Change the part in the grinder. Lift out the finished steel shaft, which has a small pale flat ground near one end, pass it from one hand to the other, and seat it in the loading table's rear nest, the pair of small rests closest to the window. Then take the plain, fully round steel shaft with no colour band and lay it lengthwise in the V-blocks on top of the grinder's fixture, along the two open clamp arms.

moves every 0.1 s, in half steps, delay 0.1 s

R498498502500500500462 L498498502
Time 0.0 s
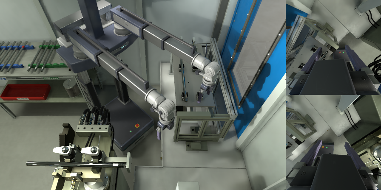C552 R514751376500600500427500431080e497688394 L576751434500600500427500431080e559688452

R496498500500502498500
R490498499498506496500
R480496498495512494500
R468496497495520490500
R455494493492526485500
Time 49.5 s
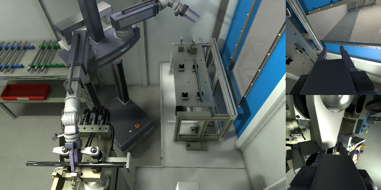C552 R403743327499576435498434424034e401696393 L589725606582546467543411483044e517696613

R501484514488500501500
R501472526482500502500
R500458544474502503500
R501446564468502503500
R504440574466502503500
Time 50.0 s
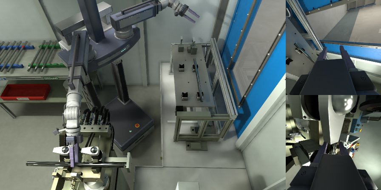C552 R403738332497567426498426433039e401696403 L589725606582546467543411483044e516696613

R504434574464500502500
R506430556464500500500
R507430531464498500500
R507436509468498501500
R505446493474498501500
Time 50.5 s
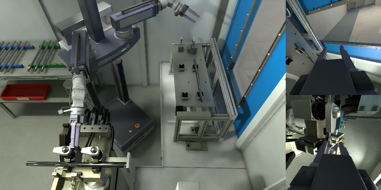C552 R404722347497542409499409458039e402696428 L589725606582546467543411483044e516696613

R505460489482498500500
R503474490488498499500
R501484494494500501500
hold
hold
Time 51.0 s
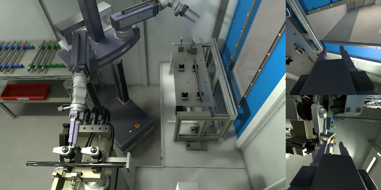C552 R405714346498528404500404472039e402696430 L589725606582546467543411483044e516696613

R500498498500500500500
hold
hold
hold
R500500500
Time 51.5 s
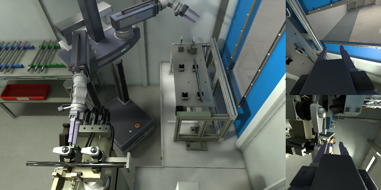C552 R405713346497527404500404473039e402696430 L589725606582546467543411483044e516696613

hold
hold
hold
hold
hold
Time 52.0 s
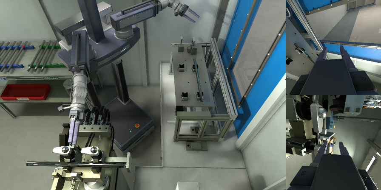C552 R405713346497527404500404473039e402696431 L589725606582546467543411483044e516696613

done
